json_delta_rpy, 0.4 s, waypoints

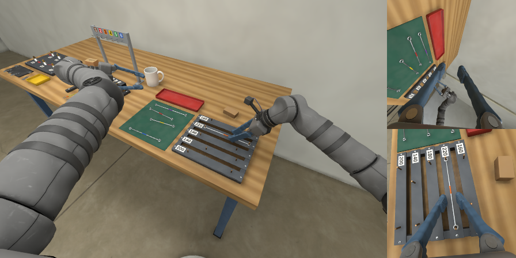R 596 -100 35, 22 53 -82, 92 -38 0, 24. L 736 331 180, 48 -79 -38, 38 -21 90, 34. Camera 100 10 574, 69 9 -72, 13 -99 0

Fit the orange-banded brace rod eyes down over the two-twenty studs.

{"right": {"position": {"x": -11.2, "y": -27.9, "z": 75.9}}, "left": {"position": {"x": -0.2, "y": -0.1, "z": 0.2}}}
